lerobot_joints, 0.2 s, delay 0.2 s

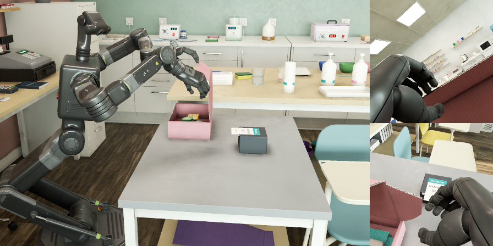R joints 119 83 -81 110 87 -72 64, 498 -377 239, 23 46 -86, 90 -43 1, 29, tips 15 25 124, 21 69 125, 4 69 125, -13 69 122, -27 71 109. L joints 124 14 -98 112 18 -75 102, 547 -111 297, 76 -29 -58, -55 19 -81, 26, tips 15 -27 124, 22 -69 125, 5 -66 125, -12 -67 122, -27 -66 109. Torso joints 187. Base. Camera 107 -1921 651, 20 92 -32, 98 -22 -1
{"right_j1.pos": 118.8, "right_j2.pos": 83.2, "right_j3.pos": -80.5, "right_j4.pos": 109.6, "right_j5.pos": 86.5, "right_j6.pos": -71.9, "right_j7.pos": 64.4, "right_grip.pos": 30, "right_thumb_x.pos": 15.2, "right_thumb_y.pos": 25.0, "right_thumb_z.pos": 124.3, "right_index_x.pos": 20.8, "right_index_y.pos": 69.0, "right_index_z.pos": 125.1, "right_middle_x.pos": 3.7, "right_middle_y.pos": 69.4, "right_middle_z.pos": 125.3, "right_ring_x.pos": -12.8, "right_ring_y.pos": 68.8, "right_ring_z.pos": 121.8, "right_little_x.pos": -27.3, "right_little_y.pos": 71.0, "right_little_z.pos": 109.3, "left_j1.pos": 124.0, "left_j2.pos": 13.6, "left_j3.pos": -97.8, "left_j4.pos": 111.6, "left_j5.pos": 18.1, "left_j6.pos": -74.9, "left_j7.pos": 101.9, "left_grip.pos": 27, "left_thumb_x.pos": 15.4, "left_thumb_y.pos": -27.1, "left_thumb_z.pos": 124.1, "left_index_x.pos": 22.3, "left_index_y.pos": -69.2, "left_index_z.pos": 124.7, "left_middle_x.pos": 5.0, "left_middle_y.pos": -66.5, "left_middle_z.pos": 125.2, "left_ring_x.pos": -12.3, "left_ring_y.pos": -66.6, "left_ring_z.pos": 122.0, "left_little_x.pos": -27.0, "left_little_y.pos": -65.6, "left_little_z.pos": 109.3, "t1.pos": 186.8, "forward.pos": 0.0, "left.pos": 0.0, "turn_left.pos": 0.0}

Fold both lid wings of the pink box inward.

{"right_j1.pos": 115.7, "right_j2.pos": 82.9, "right_j3.pos": -80.4, "right_j4.pos": 102.4, "right_j5.pos": 91.5, "right_j6.pos": -61.6, "right_j7.pos": 63.8, "right_grip.pos": 27, "right_thumb_x.pos": 15.2, "right_thumb_y.pos": 26.0, "right_thumb_z.pos": 124.1, "right_index_x.pos": 21.3, "right_index_y.pos": 68.6, "right_index_z.pos": 125.0, "right_middle_x.pos": 3.7, "right_middle_y.pos": 67.4, "right_middle_z.pos": 124.8, "right_ring_x.pos": -12.9, "right_ring_y.pos": 69.4, "right_ring_z.pos": 121.8, "right_little_x.pos": -27.3, "right_little_y.pos": 70.8, "right_little_z.pos": 109.3, "left_j1.pos": 122.5, "left_j2.pos": 27.0, "left_j3.pos": -93.8, "left_j4.pos": 114.2, "left_j5.pos": 32.5, "left_j6.pos": -62.1, "left_j7.pos": 98.3, "left_grip.pos": 29, "left_thumb_x.pos": 15.4, "left_thumb_y.pos": -25.9, "left_thumb_z.pos": 124.0, "left_index_x.pos": 21.2, "left_index_y.pos": -68.6, "left_index_z.pos": 125.2, "left_middle_x.pos": 4.5, "left_middle_y.pos": -68.8, "left_middle_z.pos": 124.8, "left_ring_x.pos": -12.3, "left_ring_y.pos": -69.1, "left_ring_z.pos": 122.0, "left_little_x.pos": -27.9, "left_little_y.pos": -70.2, "left_little_z.pos": 109.3, "t1.pos": 185.7, "forward.pos": 0.0, "left.pos": 0.0, "turn_left.pos": 0.0}
